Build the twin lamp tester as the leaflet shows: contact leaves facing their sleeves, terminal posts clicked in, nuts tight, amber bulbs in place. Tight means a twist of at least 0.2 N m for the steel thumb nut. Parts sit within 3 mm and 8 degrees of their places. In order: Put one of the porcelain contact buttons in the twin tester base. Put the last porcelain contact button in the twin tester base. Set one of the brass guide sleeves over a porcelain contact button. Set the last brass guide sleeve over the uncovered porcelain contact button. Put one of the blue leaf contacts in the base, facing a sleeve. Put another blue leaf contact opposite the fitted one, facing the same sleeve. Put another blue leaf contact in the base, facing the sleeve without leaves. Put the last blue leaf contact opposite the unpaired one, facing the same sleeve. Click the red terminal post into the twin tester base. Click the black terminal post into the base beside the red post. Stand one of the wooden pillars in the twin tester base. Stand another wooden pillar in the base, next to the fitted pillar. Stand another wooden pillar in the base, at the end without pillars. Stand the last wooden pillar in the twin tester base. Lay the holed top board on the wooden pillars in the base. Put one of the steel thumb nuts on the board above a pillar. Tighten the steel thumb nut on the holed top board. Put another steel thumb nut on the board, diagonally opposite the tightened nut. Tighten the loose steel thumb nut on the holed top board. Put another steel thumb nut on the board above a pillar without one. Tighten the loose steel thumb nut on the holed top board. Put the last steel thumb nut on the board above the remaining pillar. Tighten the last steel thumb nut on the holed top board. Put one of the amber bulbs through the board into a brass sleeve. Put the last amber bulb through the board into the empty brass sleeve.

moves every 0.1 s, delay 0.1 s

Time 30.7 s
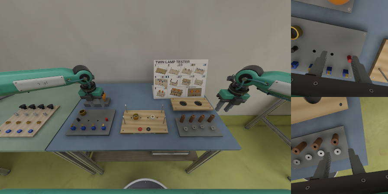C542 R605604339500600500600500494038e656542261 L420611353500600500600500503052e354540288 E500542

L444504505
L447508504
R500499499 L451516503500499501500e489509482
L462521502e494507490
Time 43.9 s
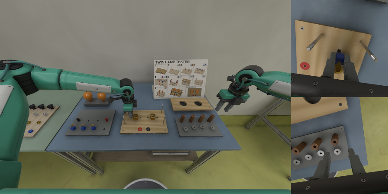C542 R605604339500600500600500494038e656542261 L475625348500600500499500600017e390542321 E500542

L499503499
L498507498
L498509498
L499508499
L500508499
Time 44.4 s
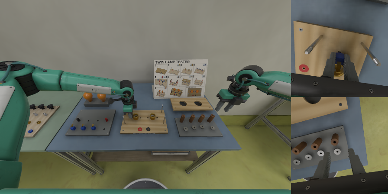C542 R605604339500600500600500494038e656542261 L475628347500600500499500600017e390544322 E500542

L500508499
hold
L499501500
hold
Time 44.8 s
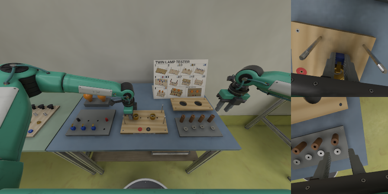C542 R605604339500600500600500494038e656542261 L475631348500600500499500600017e391545322 E500542

hold
L499501499500500500513
hold
hold
hold
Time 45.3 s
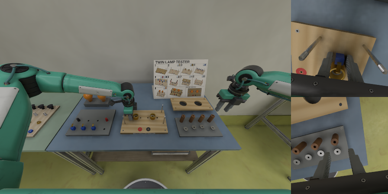C542 R605604339500600500600500494038e656542261 L475631347500600500499500600030e391545322 E500542

L499493499
L499485499
L499473499501506500500
L497461499500516500500e496480494
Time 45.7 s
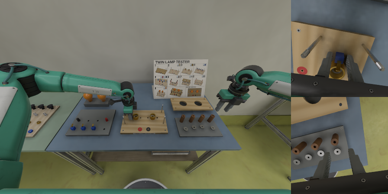C542 R605604339500600500600500494038e656542261 L475627347500600500499500600030e390543321 E500542

L491455496500525500500e489477489
L481456492500532500500
L468466487500535500503
L458479484500534500500
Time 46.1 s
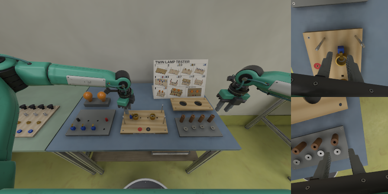C542 R605604339500600500600500494038e656542261 L471612346500600501531499595030e385536317 E500542

L452492481500532500500
L451499480500529500500e460506466
L450502480499527501500
L451503481499527501500
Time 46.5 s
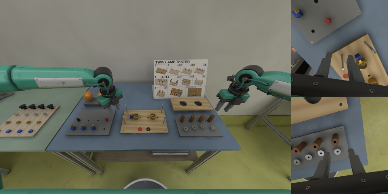C542 R605604339500600500600500494038e656542261 L453607339500600501570499571033e368537304 E500542

L450504481500527500500
L450505480500527500500
L455512482500529500500
L463523485500531501500e480515467
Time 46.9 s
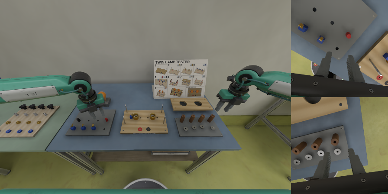C542 R605604339500600500600500494038e656542261 L432609331501600501592499540033e352543285 E500542

L475529490500527501500
L488526495500519501500
L497518497499510500500
L500508499500504500500
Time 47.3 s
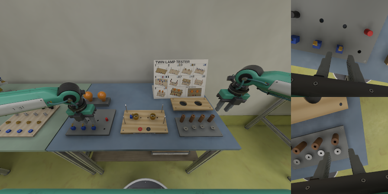C542 R605604340500600500600500494038e656542262 L421619327500600501600500503033e346548275 E500542

hold
hold
L500509499
L501519499
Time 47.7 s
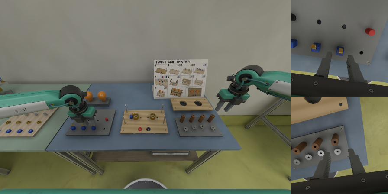C542 R605604339500600500600500494038e656542262 L421621327500600501600500500033e346550276 E500542

L501523498
L500519499500500500500
L500511499
L500504499
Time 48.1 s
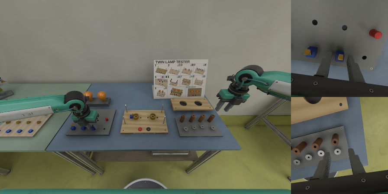C542 R605604339500600500600500494038e656542262 L421630327500600500600500500033e346552278 E500542

L500500499
L500499499500500500476
hold
hold
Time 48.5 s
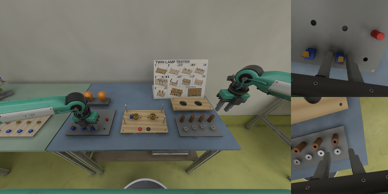C542 R605604339500600500600500494038e656542262 L422631327500600500600500500019e346552278 E500542

hold
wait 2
L500488499500499500500
L500476500500497500500e500490498
L505462501500489500500e502484501
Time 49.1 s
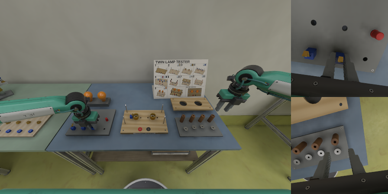C542 R605604339500600500600500494038e656542262 L422629327500600500600500500017e346552277 E500542

L511454502500480500500
L525455506500473500500
L538464510500471500500
L548476514500473500500e533477546
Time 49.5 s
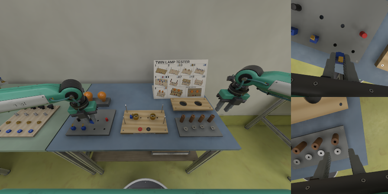C542 R605604340500600500600500494038e656542262 L429610329500600501595500531017e351543285 E500542

L553486516500475500500
L555492515500476500500
L555494515500476500500
L555494515501477499500e548488541
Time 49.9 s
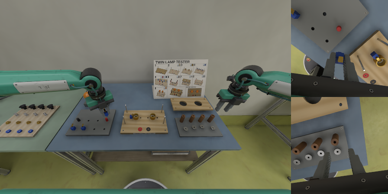C542 R605604339500600500600500494038e656542261 L451605336499600500578501563017e368536304 E500542

L555494516501477499500e548487536
L554494515501476499500e551489533
L554498515501475499500e551493530
L550510514501472499500e550499527
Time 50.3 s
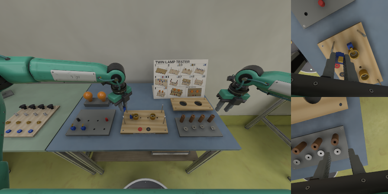C542 R605604339500600500600500494038e656542261 L474603342499600500552500585017e389531318 E500542

L543524512500470500500
L528539508500470499500
L514548504501474499500
L503543501501482499500
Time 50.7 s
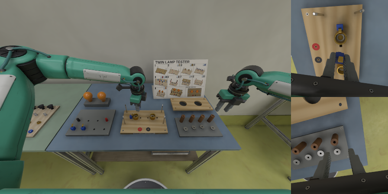C542 R605605339500600500600500494038e655542261 L489612347499600500518500598017e402534325 E500542

L499530500501489500500
L499515499
L499505499
L499500499
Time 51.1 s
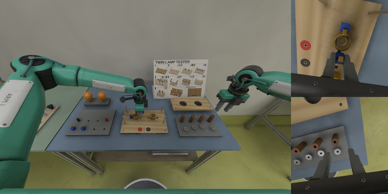C542 R605604339500600500600500494038e656542261 L491626347499600501499499600017e405541327 E500542

hold
hold
hold
L499502499
L499506499
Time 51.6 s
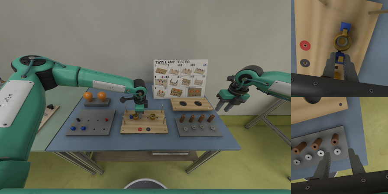C542 R605604339500600500600500494038e656542261 L490626347500600501499499600017e405541327 E500542

L499508499
L499508499
L499508499
L499508499e501503501
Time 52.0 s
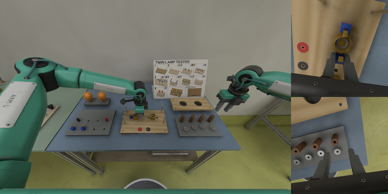C542 R605604339500600500600500494038e656542261 L490629347500600501499499600017e405543328 E500542

Le503501501
L499501499
hold
hold
L499501499500500499513
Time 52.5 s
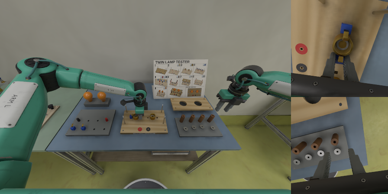C542 R605604339500600500600500494038e656542261 L490631348500600501499499600017e406543328 E500542

hold
L499501500500500500500
hold
L499493499
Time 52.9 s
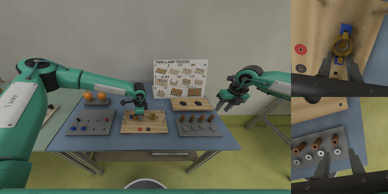C542 R605604339500600500600500494038e656542261 L490631348500600501499499600030e406543328 E500542

L499482499
L498468499500495500500
L496456498500488500500
L488450496500481500500e486471488
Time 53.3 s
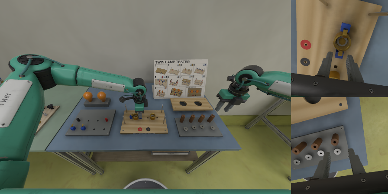C542 R605604339500600500600500494038e656542261 L490622347500600501495499600030e404540327 E500542

L476452493500478500500e477472483
L462461490500477500500e465477477
L452473488500478500500e457485473
L446482487500480500500e454492470
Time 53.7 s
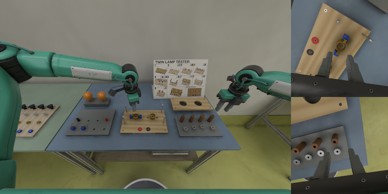C542 R605604339500600500600500494038e655542261 L479604345500600501464499593030e394528320 E500542

L445487486499481500500e454497468
L444490486499481501503e454500465
L444491485500481501500e455503462
L443491485500481501500e455506458
